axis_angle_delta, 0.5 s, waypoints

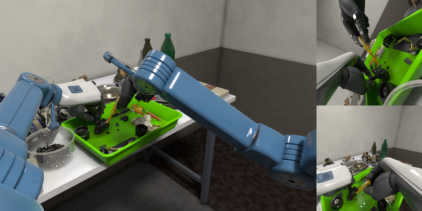R 831 -209 138, 55 20 -81, 54 -83 16, 0, tips 21 52 177, 33 80 178, 8 65 173, -14 61 80, -31 59 72. L 958 -166 51, 39 -38 -84, 19 93 -32, 0, tips 24 -53 176, 25 -80 177, 9 -64 89, -14 -61 79, -31 -59 73. Camera 205 203 492, 66 -61 -44, -68 -74 0

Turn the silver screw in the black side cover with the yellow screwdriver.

right position: -0.2 0.3 -0.5; rotation: 0.43 0.18 -0.89 20.9; thumb: 0.5 2.2 -0.7; index: -0.4 -2.0 -0.8; middle: 0.0 -0.1 -0.1; ring: -0.1 0.0 0.0; little: 0.1 0.0 0.0
left position: 0.0 0.0 -0.6; rotation: 0.98 0.13 0.14 0.3; thumb: 0.4 -2.3 -0.8; index: 0.3 2.5 -1.1; middle: 0.0 0.0 0.0; ring: -0.1 0.0 0.0; little: 0.1 0.0 0.0
